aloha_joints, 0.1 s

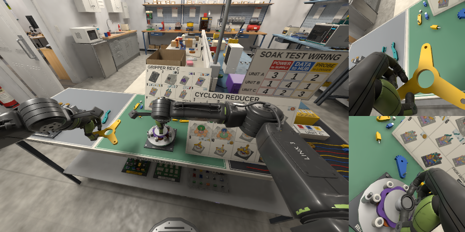R joints 87 9 -90 93 51 -83 82, 508 69 960, -1 0 -100, 100 10 0, 18, tips 17 22 107, 18 66 108, 6 45 65, -10 42 57, -22 42 52. L joints 91 79 -82 131 62 -80 66, 423 317 1020, 1 0 -100, -98 -21 -1, 12, tips 17 -26 110, 18 -61 110, 6 -45 63, -10 -43 56, -22 -42 51. Torso joints 418. Base. Head 0 41. Camera 107 3 1395, 75 0 -66, 0 -100 0
[1.581, 1.378, -1.426, 2.290, 1.080, -1.397, 1.148, 0.12, 0.017, -0.026, 0.110, 0.018, -0.061, 0.110, 0.006, -0.045, 0.063, -0.010, -0.043, 0.056, -0.022, -0.042, 0.051, 1.524, 0.155, -1.577, 1.629, 0.889, -1.443, 1.426, 0.19, 0.017, 0.022, 0.107, 0.018, 0.066, 0.108, 0.006, 0.045, 0.065, -0.010, 0.042, 0.057, -0.022, 0.042, 0.052, 0.418, 0.000, 0.000, 0.000, 0.001, 0.721]

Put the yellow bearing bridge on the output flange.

[1.581, 1.378, -1.426, 2.290, 1.081, -1.396, 1.148, 0.00, 0.017, -0.042, 0.100, 0.023, -0.040, 0.095, 0.006, -0.045, 0.063, -0.010, -0.043, 0.056, -0.022, -0.042, 0.051, 1.521, 0.154, -1.578, 1.628, 0.887, -1.441, 1.426, 0.03, 0.016, 0.023, 0.106, 0.019, 0.061, 0.106, 0.006, 0.045, 0.065, -0.010, 0.042, 0.057, -0.021, 0.042, 0.052, 0.418, 0.000, 0.000, 0.000, 0.003, 0.720]
